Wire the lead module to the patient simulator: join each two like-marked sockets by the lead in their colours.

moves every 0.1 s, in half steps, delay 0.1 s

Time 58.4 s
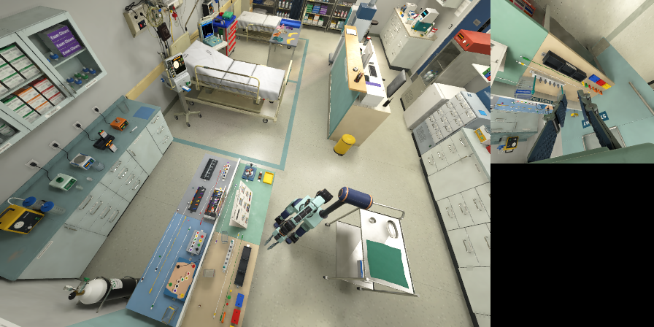C557 R566887297450577460562500422028e669806375

B505510491
B507513489
B508515486
B509517484
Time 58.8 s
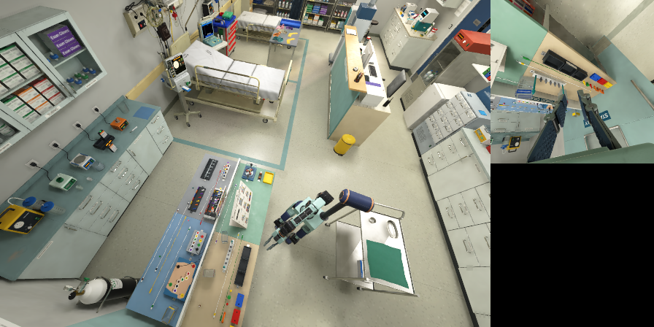C557 R565887296449577461560500420028e669806371

B510519483
B511521481
B512523479
B513524478
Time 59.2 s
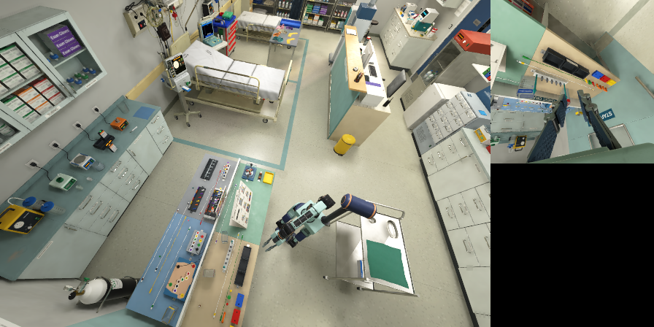C557 R562887293447577464555500417028e670806362

B514526476
B515528475
B516529473
B517531472
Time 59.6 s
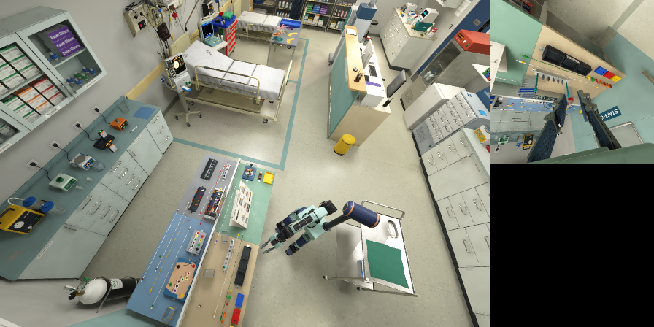C557 R556887289444577469548500413028e670806347

B517532471
B518533469
B519534467
B520536467
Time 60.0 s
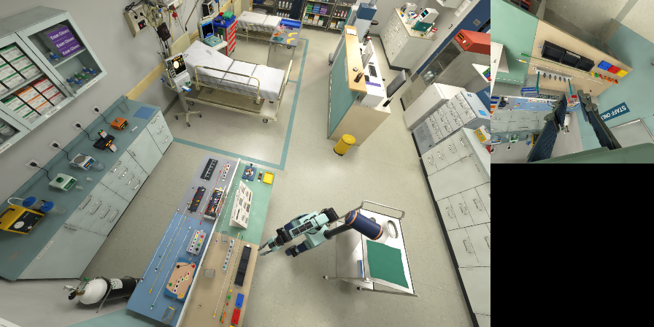C557 R551887286441577473541500409028e669806337

B520537467
B521537466
B521538465
B521538464
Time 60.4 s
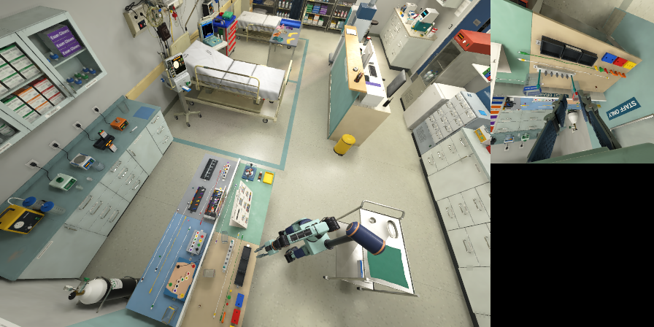C557 R542887282439577480530500405028e665806316

B521539464
B522539464
B522539464
B522539464
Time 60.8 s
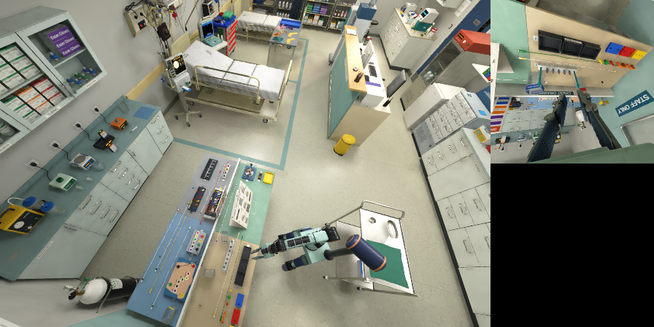C557 R535887279437577486521500402028e661806304

B521539464
B522540463
B522539464
B521538465
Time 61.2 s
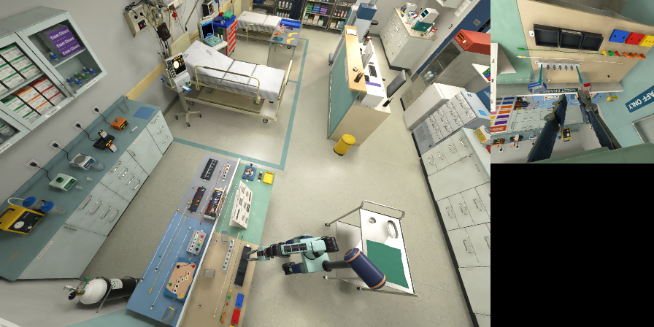C557 R525887277436577494509500400028e652806283

B520537466
B520536466
B520536466
B519535468
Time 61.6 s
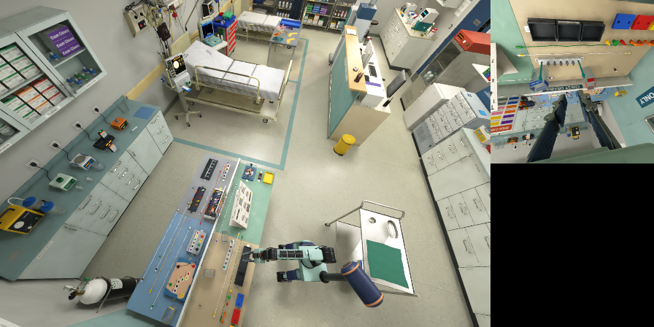C557 R518887276436577500499500400028e646806272

B519534469
B518532470
B517532470
B516530472
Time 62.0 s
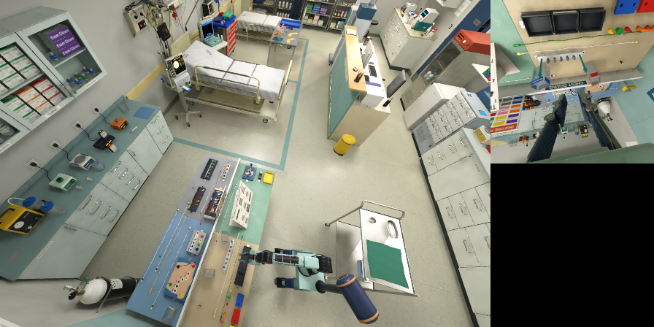C557 R510887276436577507490500401028e637806260

B515528474
B515528475
B514526477
B513524479
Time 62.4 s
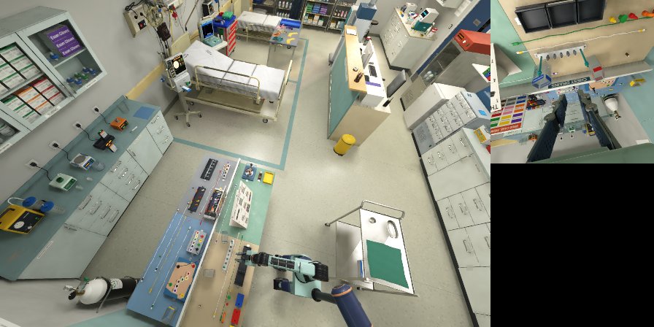C557 R503887276437577512481500402028e629806250

B512522480
B511520481
B509518483
B508516485
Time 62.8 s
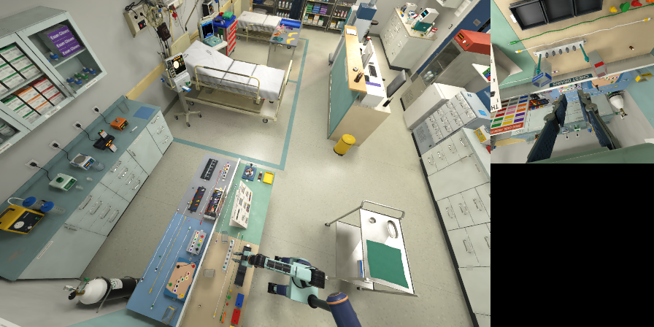C557 R497887277438577516475500403028e620806241

B507514487
B506512489
B505509491
B504507494
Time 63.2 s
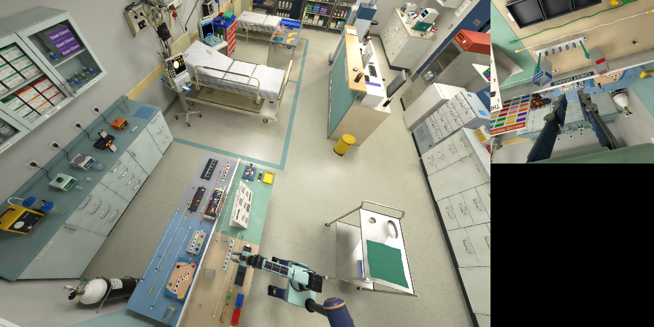C557 R494887277438577519471500404028e616806237

B503505496
B502503497
hold
hold
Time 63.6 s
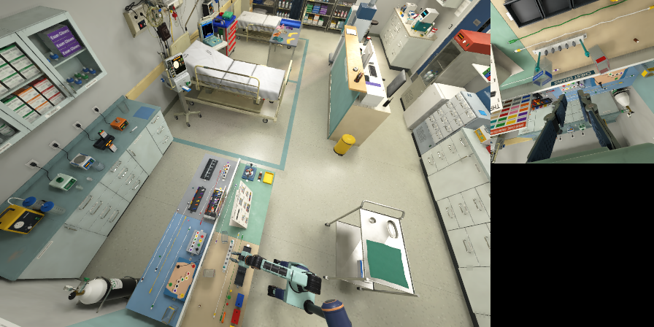C557 R493887278439577519470500405028e615806237

hold
hold
R500504500501498498500
R501508502501498496500
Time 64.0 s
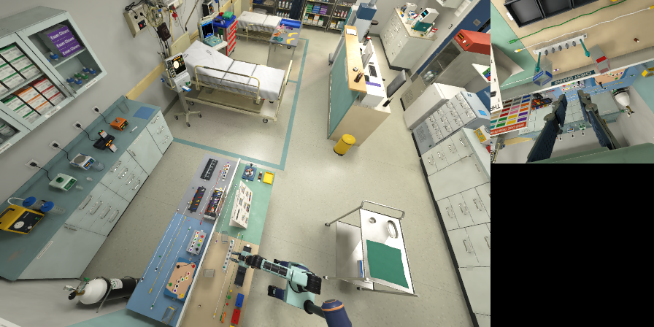C557 R494888278439577519470500404028e615806237

R502516507504494493500
R505524512507490489500
R509532519509486484500
R512538524510482480500
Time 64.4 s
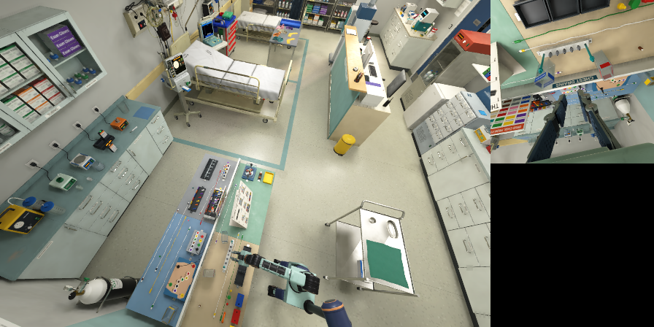C557 R495893281444581519477507403028e611807237

R515540529512478478500
R516542531513478477500
R516542533513478475500
R516542533513478475500
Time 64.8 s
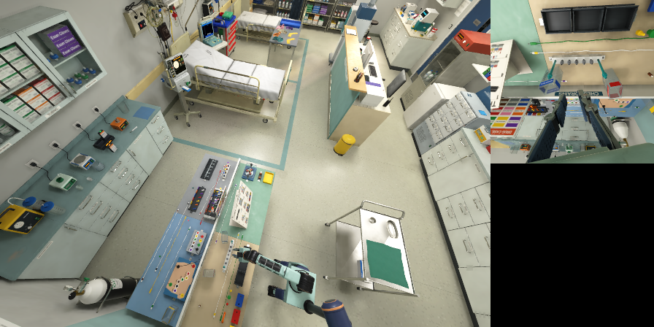C557 R498901286454587518494517402028e605808238

R516542531513478475500
R516540533515476475500
R516540533515478475500
R518542534513478475500
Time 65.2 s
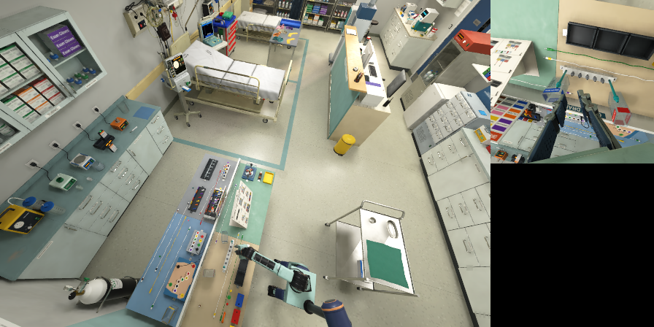C557 R501910294468593521515527405028e596812240

R516542533513478475500
R516540533515478475500
R516540533515478475500
R516540533513478477500
